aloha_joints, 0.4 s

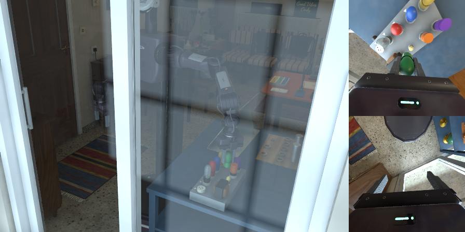R joints -2 2 -31 113 2 -110 30, 374 -41 126, 0 0 -100, 0 100 0, 110. L joints 76 101 -98 53 -74 14 110, 185 766 183, -1 0 -100, -91 42 1, 32. Torso joints 833. Base. Camera 1226 1576 961, -60 -69 -40, -76 65 3
[1.328, 1.761, -1.709, 0.932, -1.289, 0.252, 1.913, 0.29, -0.037, 0.034, -0.548, 1.967, 0.034, -1.917, 0.517, 1.00, 0.833, 0.000, 0.000, 0.000]

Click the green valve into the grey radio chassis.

[1.332, 1.778, -1.705, 0.952, -1.290, 0.245, 1.917, 0.00, -0.044, 0.039, -0.547, 1.977, 0.034, -1.916, 0.516, 1.00, 0.833, 0.007, 0.017, -0.072]
